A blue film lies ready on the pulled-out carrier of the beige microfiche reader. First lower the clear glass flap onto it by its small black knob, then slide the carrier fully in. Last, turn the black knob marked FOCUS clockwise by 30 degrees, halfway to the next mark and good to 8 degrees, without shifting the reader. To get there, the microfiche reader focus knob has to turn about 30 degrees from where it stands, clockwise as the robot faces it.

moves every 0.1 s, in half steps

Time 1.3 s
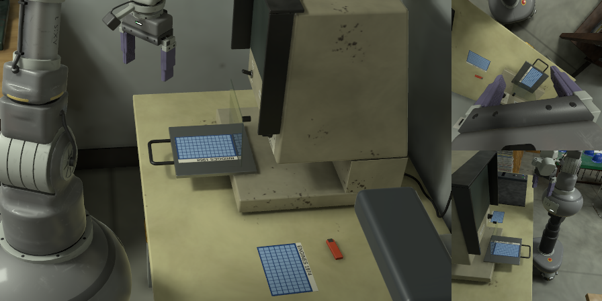C538 R471707585500600500419500559094e440605519

R500500500500500500460
R515510510503508496460
R540528525508520487460
R564544538512530480500
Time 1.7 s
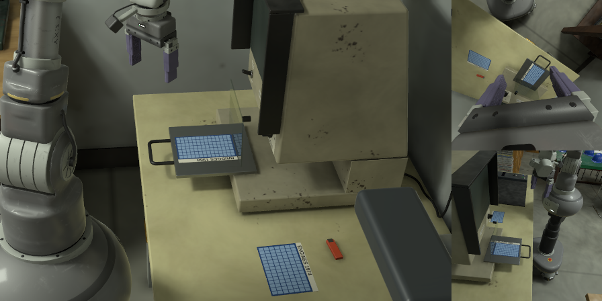C538 R475710587504600502424502565080e440606520

R574554545515536476460
R581556546515538476466
R583558546517538474500
R587558545517538474500
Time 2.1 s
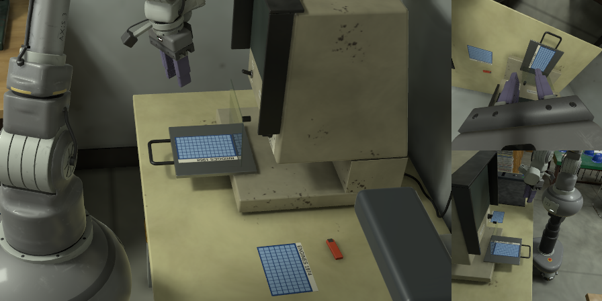C538 R488720595519598508440505580035e442610531

R589560547517538474500
R591562546517538474500
R595564546517538474500
R597566546517538474500
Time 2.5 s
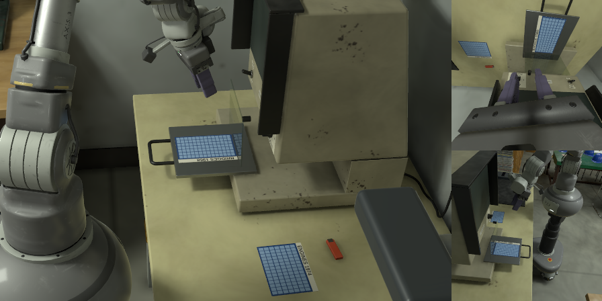C538 R504731602535593510461505592035e443619546

R599566545515538474500
R597564544515536476500
R592562540515534476500
R569546531512524480500
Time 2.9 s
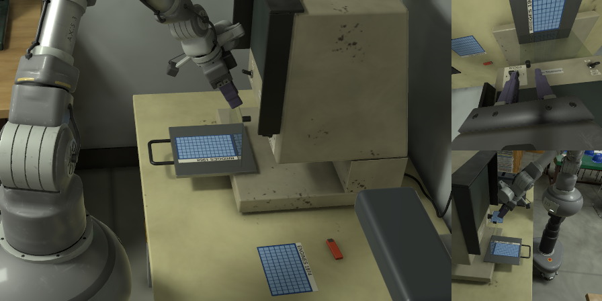C538 R521742609549587508482501598035e443633562

R541526519
hold
hold
hold
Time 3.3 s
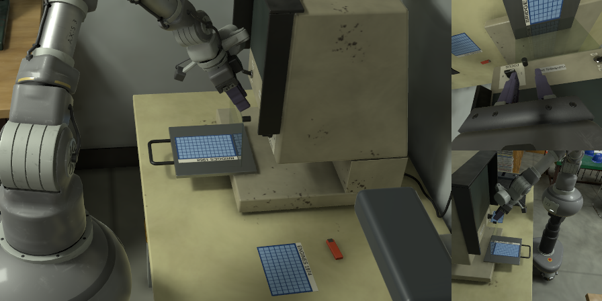C538 R524744611552585508485500599035e442639566

R502504500
R510520499
R520536499
R529548502
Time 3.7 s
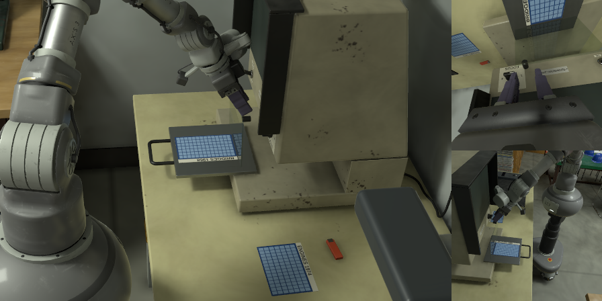C538 R526748611552585507485500599035e444641568

R531548504
R525540503
R518532502
R510518501502498500500
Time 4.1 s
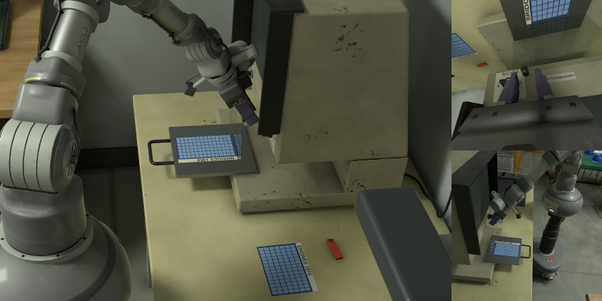C538 R530755612552585507485500599035e448647571

hold
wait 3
R500498500500500500477
hold
hold
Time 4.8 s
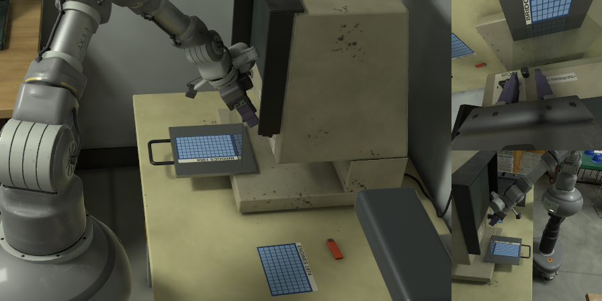C538 R530755612552585508485500599035e449648571

hold
hold
R500500500
R498500500
R486500498
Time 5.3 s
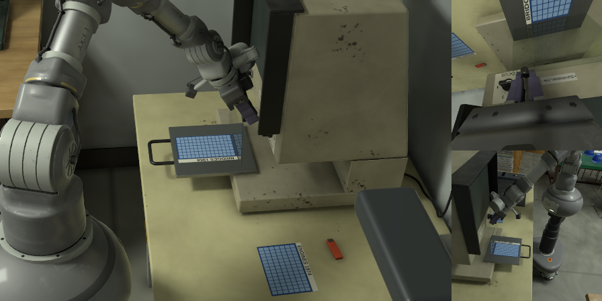C538 R530755612552585508485500599014e449648571

R467500494
R442504491
R426510488
R411522486
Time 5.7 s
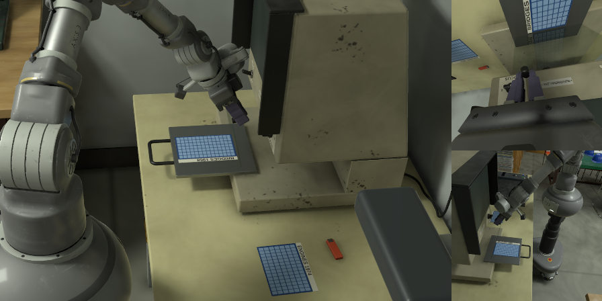C538 R523756610553585508485500599014e442646571

R403538485
R403554485
R409568486
R422578486
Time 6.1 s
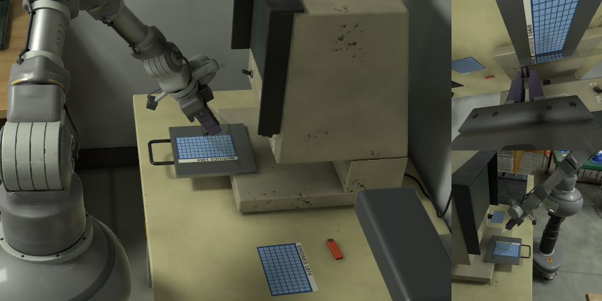C538 R508762608553585509484499599014e429650574

R434586489
R451584492
R465576495
R479560497
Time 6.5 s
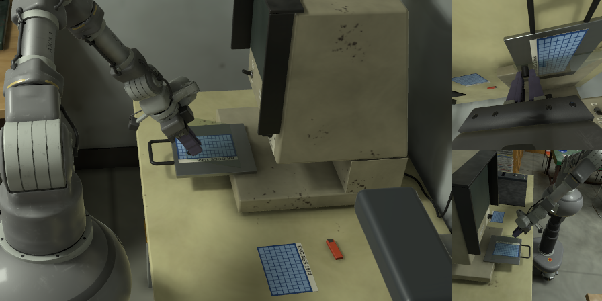C538 R498776607553584509484500599014e421660578

R488548498
R492534499
R496524499
R496514499
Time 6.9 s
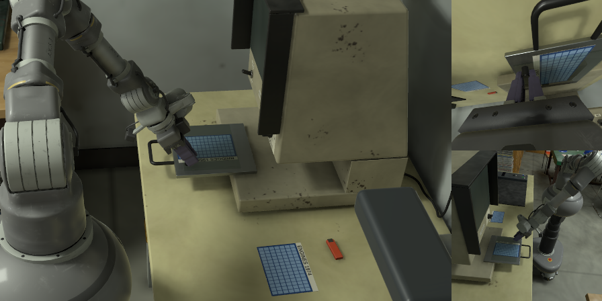C538 R496785606553584508484500599014e420666580

hold
hold
R498504500498500502521
hold
